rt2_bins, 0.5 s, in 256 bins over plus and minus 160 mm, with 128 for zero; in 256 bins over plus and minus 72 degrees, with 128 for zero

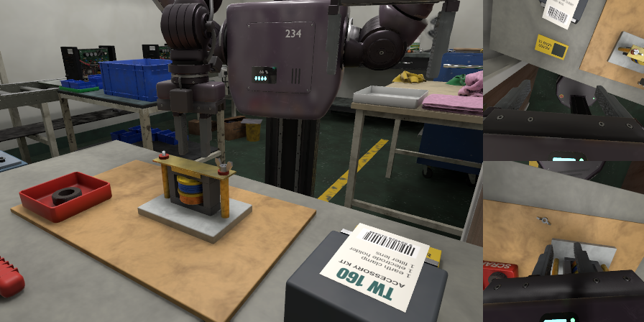R 418 -85 95, 0 0 -100, -1 100 0, 34. L 451 211 251, 0 0 -100, 0 -100 0, 110. Base. Camera 916 186 288, -88 -32 -36, -34 94 -1

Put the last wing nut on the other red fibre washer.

0 117 116 118 128 128 165 175 128 128 128 128 128 128 0 128 128 128
